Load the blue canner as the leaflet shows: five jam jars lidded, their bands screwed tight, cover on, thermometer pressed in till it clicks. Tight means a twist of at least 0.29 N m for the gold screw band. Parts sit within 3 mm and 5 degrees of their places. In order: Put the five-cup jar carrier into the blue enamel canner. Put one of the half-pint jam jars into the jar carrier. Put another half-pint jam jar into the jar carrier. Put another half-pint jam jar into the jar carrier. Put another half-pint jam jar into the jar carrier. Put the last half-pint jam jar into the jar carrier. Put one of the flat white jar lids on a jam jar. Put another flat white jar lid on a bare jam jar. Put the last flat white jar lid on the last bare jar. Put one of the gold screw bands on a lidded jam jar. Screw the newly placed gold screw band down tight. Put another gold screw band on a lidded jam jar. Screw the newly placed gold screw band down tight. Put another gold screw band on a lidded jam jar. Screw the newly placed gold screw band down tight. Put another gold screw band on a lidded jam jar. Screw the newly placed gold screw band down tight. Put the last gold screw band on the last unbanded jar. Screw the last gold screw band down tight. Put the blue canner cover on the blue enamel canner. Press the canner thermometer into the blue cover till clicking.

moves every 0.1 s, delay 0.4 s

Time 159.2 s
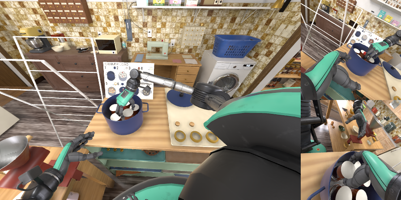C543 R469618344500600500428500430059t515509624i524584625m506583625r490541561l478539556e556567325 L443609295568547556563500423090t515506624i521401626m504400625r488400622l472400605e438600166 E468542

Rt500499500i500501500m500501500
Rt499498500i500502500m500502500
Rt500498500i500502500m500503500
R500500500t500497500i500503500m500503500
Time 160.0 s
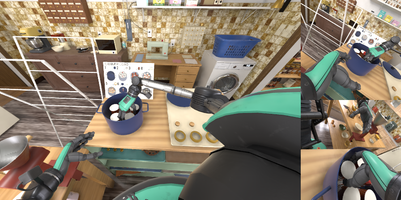C543 R469626344500600500428500430065t516507625i524587625m506586625r490541561l478540555e556570324 L443609295568547556563500423090t515506624i521401626m504400625r488400622l472400605e439600166 E468542

Rr500500502
Rt499500500l500500501
Rr500499502l500500501
R500498500
R500490500
R500480500
R501465499
R506456499500501500500
R524459495500503500500e530483501
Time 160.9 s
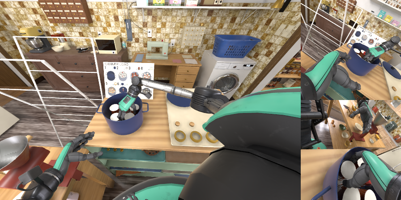C543 R469626344500600500428500430068t515505625i524588625m506589625r491540566l479539559e556570324 L443609295568547556563500423090t515506624i521401626m504400625r488400622l472400605e439600166 E468542

R543473490500506501500t500497500i500503500m500503500e551485493
R558493486500508501500t500494500i500506500m500506500e565485483
R563508485500509501500m500505500
R565516484500509500500
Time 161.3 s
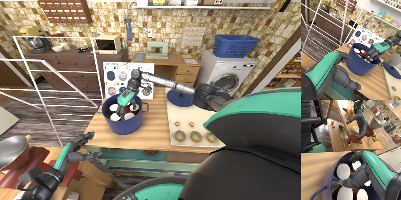C543 R470613344500600500428500430068t515505625i524588625m506589625r491540566l479539559e558567325 L443609295568547556563500423090t515506624i521401626m504400625r488400622l472400605e439600166 E468542

R565518484500509500500
R564518484500509500500
R564517485500509500500
R564518485500508500500
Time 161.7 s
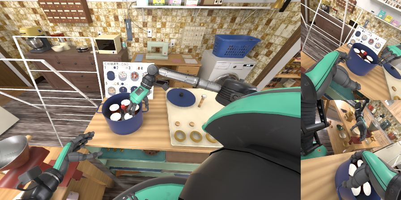C543 R487607339499600501423500437076t515501625i524592626m506593625r491540566l479539559e582560319 L443609295568547556563500423090t515506624i521401626m504400625r488400622l472400605e439600166 E468542

R563520485500508500500
R561525485500509500500
R556530486500508500500e509474478
R544535490500506500500
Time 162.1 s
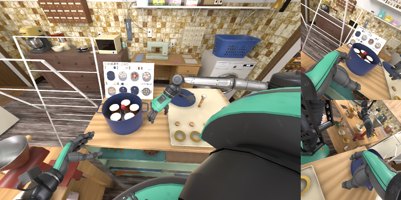C543 R517615332499600502414500449080t515499624i524594625m506594625r491540566l479539559e604543305 L443609295568547556563500423090t515506624i521401626m504400625r488400622l472400605e438600167 E468542

R529537494500504500500
R515532496
R505523499
R500512500500500500500
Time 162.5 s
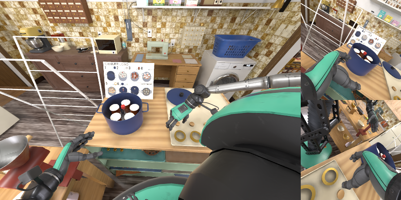C543 R539623327499600503409500459080t515499624i524594625m506594625r491540566l479539559e610525293 L443609295568547556563500423090t515506624i521401626m504400625r488400622l472400605e438600167 E468542

hold
R500500499
hold
hold
